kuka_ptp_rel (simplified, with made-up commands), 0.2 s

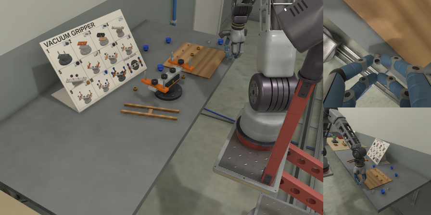R joints 61 28 112 0 40 -16, 539 -445 40, 0 0 -100, 71 -71 0, 8, tips 19 -12 146, 18 13 146, -18 6 145, -18 -6 145. Torso joints 379. Base. Camera 270 809 750, 36 -67 -65, -88 -47 0

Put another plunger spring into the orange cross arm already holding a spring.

PTP_REL {A1 -0.01, A2 -1.38, A3 -0.61, A4 0.00, A5 1.99, A6 0.01}
GRIP(0.0)
